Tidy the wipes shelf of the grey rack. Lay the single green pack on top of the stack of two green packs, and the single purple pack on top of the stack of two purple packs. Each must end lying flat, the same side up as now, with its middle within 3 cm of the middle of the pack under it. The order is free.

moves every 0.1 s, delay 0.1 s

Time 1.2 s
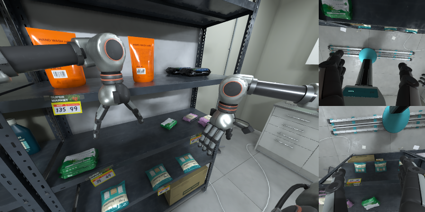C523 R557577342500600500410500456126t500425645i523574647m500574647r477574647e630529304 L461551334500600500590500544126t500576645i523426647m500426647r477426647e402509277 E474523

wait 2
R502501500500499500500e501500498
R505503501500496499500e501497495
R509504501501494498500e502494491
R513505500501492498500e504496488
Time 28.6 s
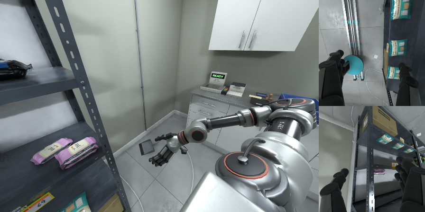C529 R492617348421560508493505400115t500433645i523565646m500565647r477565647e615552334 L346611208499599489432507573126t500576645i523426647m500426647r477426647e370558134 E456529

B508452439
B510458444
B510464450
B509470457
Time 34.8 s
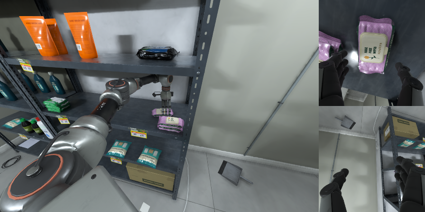C532 R610616251498561580400505494115t500433645i523565646m500565647r477565647e613551126 L510612427500600499496501600116t500568645i523434647m500434647r477434647e450553371 E539532

L515518501500499500500
L506520501
L501517500
L500513500
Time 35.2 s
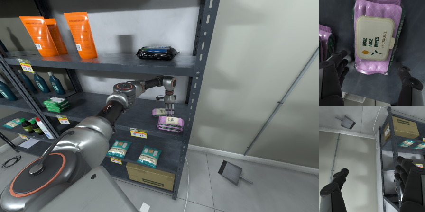C532 R610616251498561580400505494115t500433645i523565646m500565647r477565647e613551126 L514620427500600499495501600116t500568645i523434647m500434647r477434647e455557370 E539532

L500506500
L500504500
Lt500499500
hold
Lt500496500i500502500m500502500r500502500
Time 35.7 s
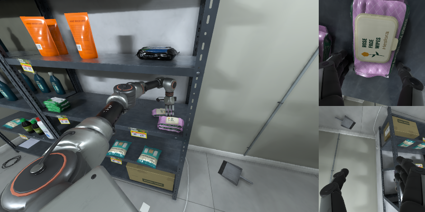C532 R610616251498560580400505494115t500433645i523565646m500565647r477565647e613551127 L515621428500600500495500600117t500569645i523434647m500434647r477434647e455558371 E539532

Lt500490500i500508500m500508500r500508500
Lt500487500i500512500m500512500r500512500
Li500512500m500512500r500512500
Lt500489501i500512500m500512500r500512500
Li500513500m500513500r500512500
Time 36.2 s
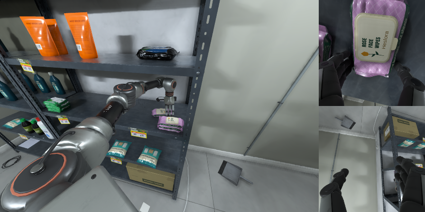C532 R610616251498560580400505494115t500433645i523565646m500565647r477565647e613552127 L515621428500600499495501600100t500561644i523444646m500444646r477444646e455558371 E539532

Lt500492501i500513500m500513500r500513500
Lt500491500i500513500m500513500r500513500
Lt500489500i500511500m500511500r500511500
Lt500488500i500506500m500506500r500505500
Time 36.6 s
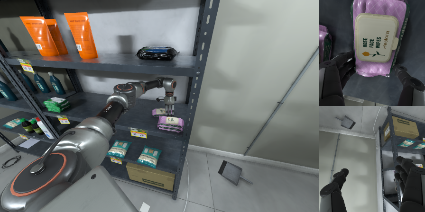C532 R610616251498560580400505494115t500433645i523565646m500565647r477565647e613552127 L515621428500600499495501600083t500557645i523455646m500456646r477456646e455558371 E539532

Lt500487500i500505500m500505500r500505500
Lt500487500i500505500m500505500
Lt500497500i500501500m500501500r500501500
Lt500494500i500504500m500504500r500504500
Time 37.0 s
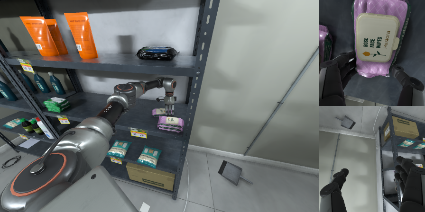C532 R610616251498560580400505494115t500433645i523565646m500565647r477565647e613552127 L515621428500600499495501600075t500550644i523457646m500458646r477459646e455558371 E539532

Lt500489500i500507500m500507500r500506500
Lt500487500i500508500m500508500r500508500
Lt500487500
Lt500488500i500508500m500508500r500507500
L499504501t500488500i500509500m500508500r500507500
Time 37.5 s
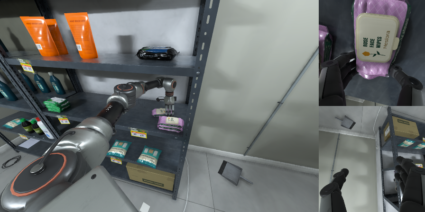C532 R610616251498560580400505494115t500433645i523565646m500565647r477565647e613551127 L515621428500600499495501600068t500546644i523460646m500460646r477462646e455558371 E539532

L499499501
L499493501t500488499i500509499m500508499r500507499
L500485501t500489499i500508499m500508499r500507499
L500481500i500508499
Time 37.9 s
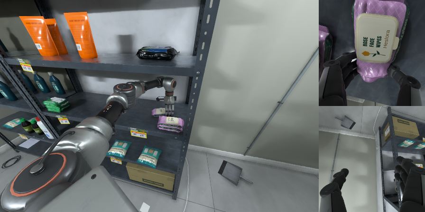C532 R610616250498561580400505494115t500433645i523565646m500565647r477565647e613551126 L514619427500600499495501600058t500541645i523464647m500465646r477467646e455556370 E539532

L500486499t500494500m500505500
Lt500496500i500506500r500502500
Lt500497500
Lt500497500i500504500m500503500r500500501
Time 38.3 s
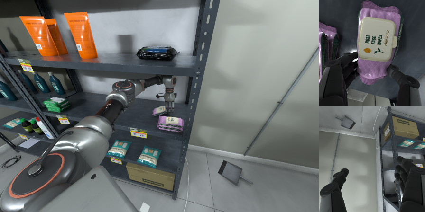C532 R610616251498560580400505494115t500433645i523565646m500565647r477565647e613551126 L514615427500600499495501600055t500540645i523466647m500467646r477471646e455555370 E539532

Lt500498500m500502500
hold
L493499501501502498500t500498500r500499500
L484499503501503496500t500498500
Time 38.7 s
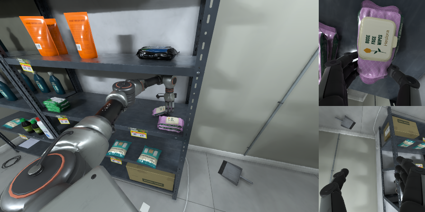C532 R610616251498560580400505494115t500433645i523565646m500565647r477565647e613551126 L514615427501600499495501600056t500541645i523465647m500467647r477470647e453555371 E539532

L475499505500504493500i500503500
L469499505500506490500m500502500
L464497504499507488500
L461495504499508487500
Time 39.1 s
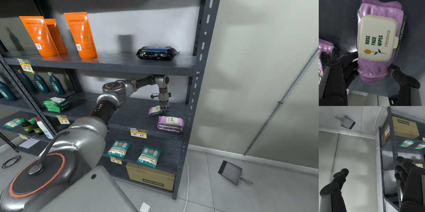C532 R610616251498560580400505494115t500433645i523565646m500565647r477565647e613551126 L503614429513599499503501600058t500542645i523465647m500467647r477469647e436557370 E539532

L460492501499509486500i500504499
L461489498498509486500
L464486493497510486500
L469483489497510485500
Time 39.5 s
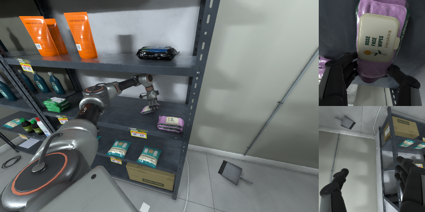C532 R610616251498560580400505494115t500433645i523565646m500565647r477565647e613551126 L486610429533594494517501599058t500542645i523465647m500467647r477469647e417559365 E539532

L475480484497509486500
L480477480497508488500
L487476477496506489500
L493476475496504489500
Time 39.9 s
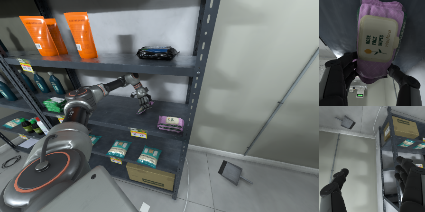C532 R610616251498560580400505494115t500433645i523565646m500565647r477565647e613551126 L476601421549586484530500596058t500542645i523465647m500467647r477469647e404560359 E539532

L498477474497503491500
L501479474497501492500
L504480474496499492500
L506480474497498492500
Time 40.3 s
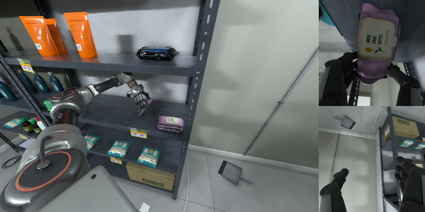C532 R610616251498560580400505494115t500433645i523565646m500565647r477565647e613551126 L476591410560577479532500595058t500542645i523465647m500467647r477469647e394559353 E539532

L509482474497497492500
L511484475497496492500
L515486477498495492500
L518489479498494493500
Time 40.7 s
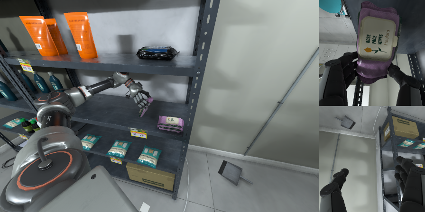C532 R610616251498560580400505494115t500433645i523565646m500565647r477565647e613551126 L480583399570569480527500596058t500542645i523465647m500467647r477469647e386559347 E539532

L522493485498496496500
L527496491499498498500
L529498494
L529500494
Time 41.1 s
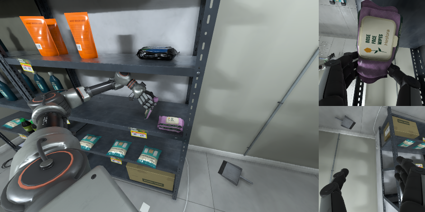C532 R611616251498561580400505494115t500433645i523565646m500565647r477565647e613551126 L491580393575564483522501598058t500542645i523465647m500467647r477469647e388559348 E539532

Re500499500 L529500494e514498511
L528501494501500501500
L528502493501500502500
L528505493501500503500
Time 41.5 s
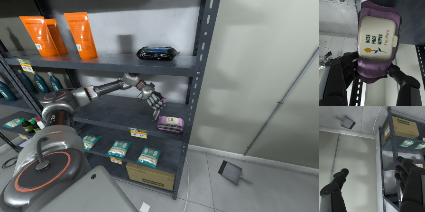C532 R610616251498561580400505494115t500433645i523565646m500565647r477565647e613552126 L504581390574565483522501598058t500542645i523465647m500467647r477469647e395559354 E539532

L528507495501500505500
L527509495502500507500
L524513495502500510500
L522517495503500513500
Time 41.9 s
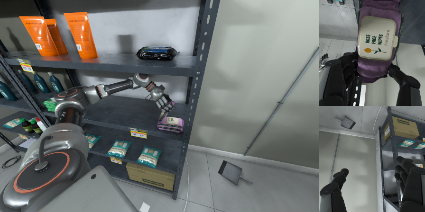C532 R610616251498561580400505494115t500433645i523565646m500565647r477565647e613552126 L516585387568572484522501598058t500542645i523465647m500467647r477469647e405558360 E539532

L520520495503500515500
L517522496504500517500e532489513
L512523497504500518500
L508522498504500518500
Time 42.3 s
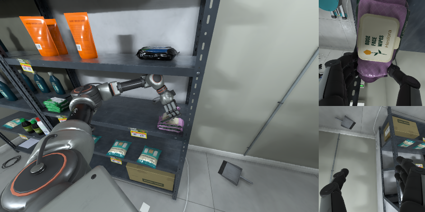C532 R610616251498561580400505494115t500433645i523565646m500565647r477565647e613551126 L524594386549586488522501598058t500542645i523465647m500467647r477469647e419555366 E539532

L505520499504500516500
L503517499503500513500
L502514500502500510500
L501511500502500508500
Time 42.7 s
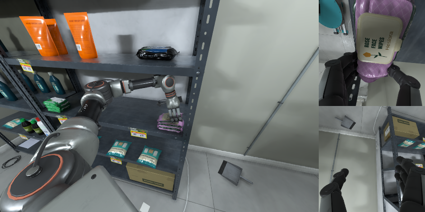C532 R610616251498561580400505494115t500433645i523565646m500565647r477565647e613551126 L525603385529595493522501598058t500542645i523466647m500467647r477469647e429553368 E539532

L500507500
hold
hold
hold
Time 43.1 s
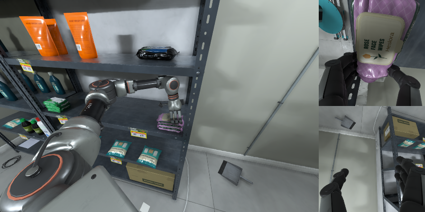C532 R610616251498561580400505494115t500433645i523565646m500565647r477565647e613551126 L525605385523597494522501598058t500542645i523466647m500467647r477469647e431552369 E539532

hold
Lt500499500i500500501m500499500r500497500
Lt500509501i500488502m500487501r500485502
Lt500519501i500475501m500474501r500473501
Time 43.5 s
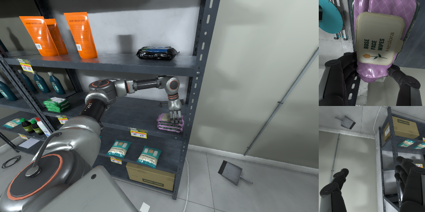C532 R610616251498561580400505494115t500433645i523565646m500565647r477565647e613551126 L525605385524597494522501598063t500544645i523463648m500463647r477466647e431552369 E539532

Lt500523499i500473499m500472499r500471499
Lt500520498i500478498m500478498r500477498
Lt500512498i500489498m500489498r500488498
Lm500496499
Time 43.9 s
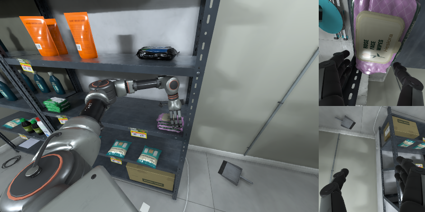C532 R610616251498561580400505494115t500433645i523565646m500565647r477565647e613551126 L525605385524597494522501598113t500566645i523436647m500436647r477436647e431552369 E539532

Lt500502500
Lt500500501
Lt500499500
Lt500499500
hold
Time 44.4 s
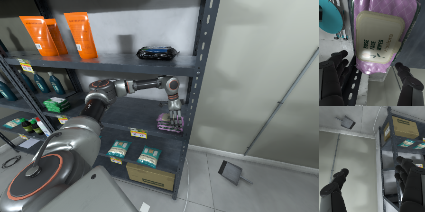C532 R610616251498561580400505494115t500433645i523565646m500565647r477565647e613551126 L525605385524597494522501598114t500566645i523435647m500435647r477435646e431552369 E539532

L497498501
L492494504
L484490507
L474489509
L466490510499500500500
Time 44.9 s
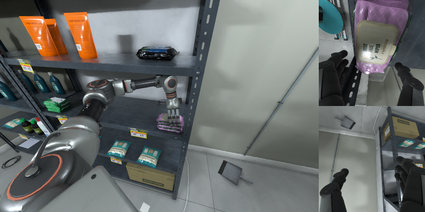C532 R610616251498560580400505494115t500433645i523565646m500565647r477565647e613551126 L520602388524597494522501598114t500566645i523435647m500435647r477435646e425552367 E539532

L459492510
L456494509499500501500
L454496508498499501500
L454500507498499501500
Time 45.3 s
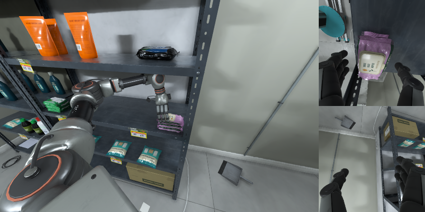C532 R610616251498560580400505494115t500433645i523565646m500565647r477565647e613551126 L502599392523597493521502598114t500566645i523435647m500435647r477435646e411553362 E539532

L454503505498500501500
L455506499497500501500
L456510493497499501500
L462512483498498501500
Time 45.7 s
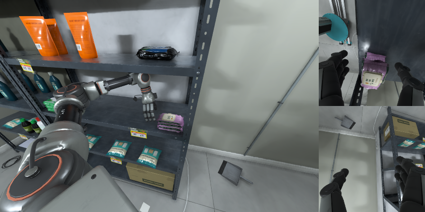C532 R610616251498560580400505494115t500433645i523565646m500565647r477565647e613551126 L482601393523597489520506598114t500566645i523435647m500435647r477435646e396555354 E539532

L472512470498498501500
L482510463498498501500
L492507462499498501500
L499504467500498501500
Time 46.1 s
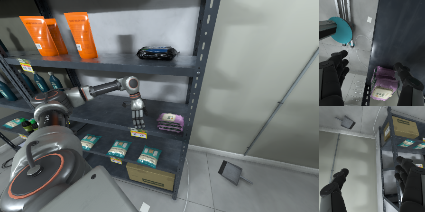C532 R610616251498560580400505494115t500433645i523565646m500565647r477565647e613551126 L471606379522597488517508598114t500566645i523435647m500435647r477435646e385557345 E539532

L502502474
L502501483499499500500
L501500493
hold
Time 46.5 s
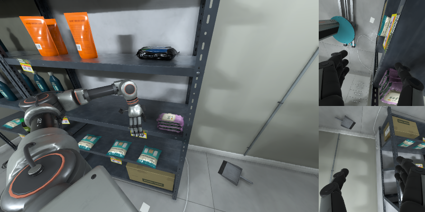C532 R610616251498560580400505494115t500433645i523565646m500565647r477565647e613551126 L471607369522597489515508599114t500566645i523435647m500435647r477435646e382558343 E539532

hold
hold
hold
hold
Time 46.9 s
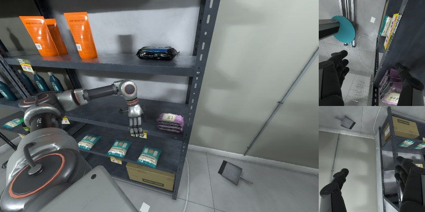C532 R610616251498561580400505494115t500433645i523565646m500565647r477565647e613551126 L471606369522597488515509598114t500566645i523435647m500435647r477435646e382558343 E539532

hold
hold
hold
hold
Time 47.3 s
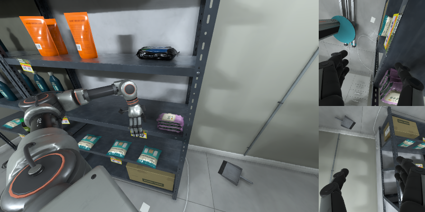C532 R610616251498561580400505494115t500433645i523565646m500565647r477565647e613551126 L471606369522597488515509598114t500566645i523435647m500435647r477435646e382558343 E539532

hold
hold
hold
hold
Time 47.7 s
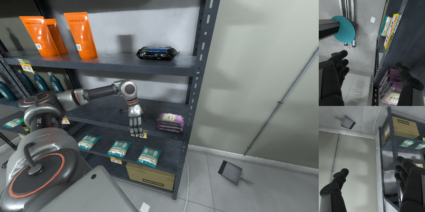C532 R610616251498561580400505494115t500433645i523565646m500565647r477565647e613551126 L471606369522597488515509598114t500566645i523435647m500435647r477435646e382558343 E539532

done
